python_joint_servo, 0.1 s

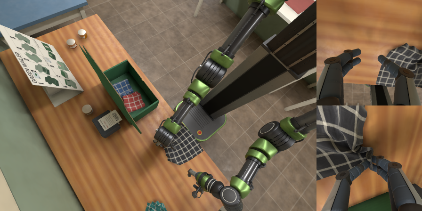R joints -17 36 36 7 -95 17, 625 -52 29, 29 0 -96, 96 -1 29, 0, tips 0 -5 144, 12 6 146, -12 6 145. L joints 8 19 75 41 -92 82, 610 218 101, 13 0 -99, 0 -100 0, 39, tips 0 29 146, 12 -27 147, -12 -27 147. Torso joints 718. Base. Camera 765 -52 934, -28 -19 -94, -79 60 12
right.servo_j([-0.300, 0.637, 0.635, 0.118, -1.651, 0.292])
right.gripper.move(0.000)
right.move_thumb(0.000, -0.005, 0.144)
right.move_index(0.012, 0.006, 0.146)
right.move_middle(-0.012, 0.006, 0.145)
left.servo_j([0.135, 0.328, 1.314, 0.710, -1.606, 1.427])
left.gripper.move(0.039)
left.move_thumb(0.000, 0.029, 0.146)
left.move_index(0.012, -0.027, 0.147)
left.move_middle(-0.012, -0.027, 0.147)
torso.move(0.718)
base.move(0.000, 0.000, 0.000)

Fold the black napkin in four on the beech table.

right.servo_j([-0.300, 0.642, 0.626, 0.117, -1.646, 0.292])
right.move_thumb(0.000, -0.001, 0.142)
right.move_index(0.012, 0.000, 0.144)
right.move_middle(-0.012, 0.003, 0.144)
left.servo_j([0.128, 0.326, 1.315, 0.700, -1.621, 1.402])
left.gripper.move(0.040)
